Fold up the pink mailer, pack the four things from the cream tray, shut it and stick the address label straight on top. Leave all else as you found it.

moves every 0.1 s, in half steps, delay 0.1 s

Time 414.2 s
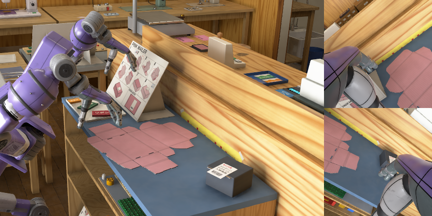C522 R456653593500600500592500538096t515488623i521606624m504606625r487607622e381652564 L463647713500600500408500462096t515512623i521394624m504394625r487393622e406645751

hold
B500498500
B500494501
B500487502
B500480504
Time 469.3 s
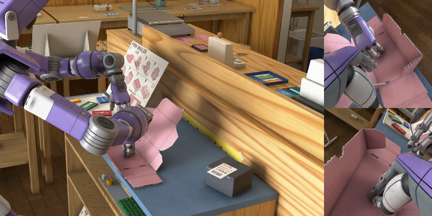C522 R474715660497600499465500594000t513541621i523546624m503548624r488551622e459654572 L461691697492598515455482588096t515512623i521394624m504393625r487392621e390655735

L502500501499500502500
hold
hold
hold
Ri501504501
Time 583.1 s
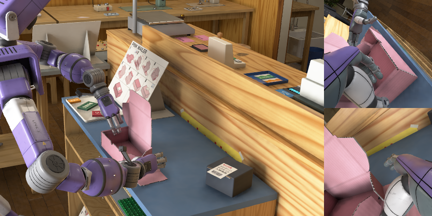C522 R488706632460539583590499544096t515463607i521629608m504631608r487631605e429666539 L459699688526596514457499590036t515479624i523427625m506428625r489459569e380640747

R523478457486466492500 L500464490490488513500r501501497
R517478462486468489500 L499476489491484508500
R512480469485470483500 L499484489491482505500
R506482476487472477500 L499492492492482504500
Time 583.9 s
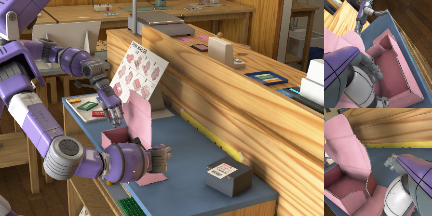C522 R491699620448566555565488575096t515463607i521630607m504631608r487631605e439656540 L458692684515599506437505577036t515479624i523427625m506428625r490460566e380639747

R492484491492482468500 L500496490493480502500
R492486491492482468500 L499498489493480502500
R492486491492482468500 L500498490494482501500
R492486491492482468500 L499500492494482501500
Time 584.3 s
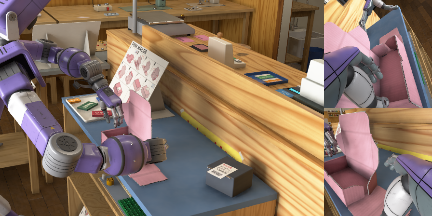C522 R490696618459580544550480584096t515463607i521630607m504631608r487631605e439652537 L458691681513599504426507567036t515479624i523427625m506428625r490460566e380640747

R492486491493482467500 L499500492493480502500
R491488493492482468500 L497500490493480502500
R491486493492482468500 L499498489493480502500
R492486491492482468500e493470482 L499498492494482501500
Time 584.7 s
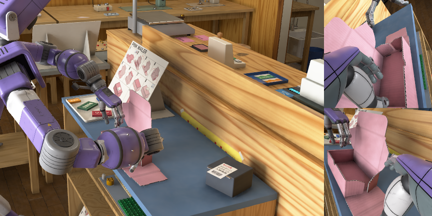C522 R489694616474590534534475591096t515463607i521630607m504631608r487631605e437648533 L458691679511599501417509556036t515479624i523427625m506428625r490460566e380642746

R492488491493482467500 L499498492494482501500
R490488490493482467500 L499498492493480502500
R489490491492482468500 L499500492493480502500
R489488491492484468500 L499498492494482501500
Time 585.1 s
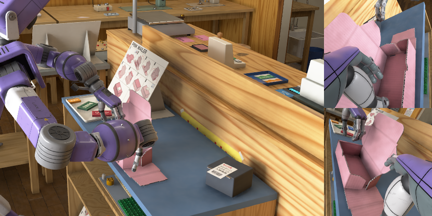C522 R487691614492596527516475595096t515463607i521630607m504631608r487631605e436642530 L457690678510599498411510544036t515479624i523427625m506428625r490460566e380645745

R492490494494486475500 L499500492494486501500
L499500494497492500500
R498500499500498497500
hold
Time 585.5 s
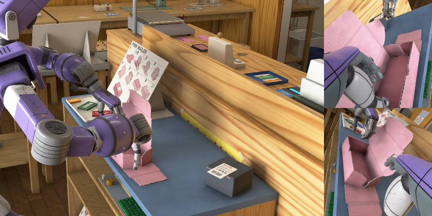C522 R487690613502597524507476597096t515463607i521630607m504631608r487631605e434638528 L457690676510599496408511537036t515479624i523427625m506428625r490460566e380646744

R500500500
Lt500501500i500499501
Lt500508501i500490502m500495501r500501505
Lt500520502i499481502m499484502r499498526
Lt500528500i498472499m498473501r497471551
